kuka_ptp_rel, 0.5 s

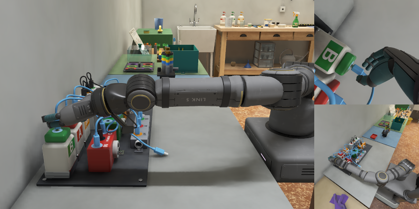R joints -64 82 -85 63 -120 -17 124, 711 219 154, 68 -65 -34, 69 73 0, 24, tips 13 21 104, 18 57 105, 4 58 105. Torso joints 521. Base. Camera 476 863 415, 0 -94 -33, -100 0 0

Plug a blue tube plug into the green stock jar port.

PTP_REL {A1 -0.01, A2 -0.01, A3 0.02, A4 0.02, A5 0.03, A6 0.02, A7 -0.05}
GRIP(15.8)
SET_thumb({thumb_x -0.2, thumb_y 3.9, thumb_z 0.0})
SET_index({index_x 0.1, index_y -3.6, index_z -0.2})
SET_middle({middle_x -0.2, middle_y -5.4, middle_z -0.3})
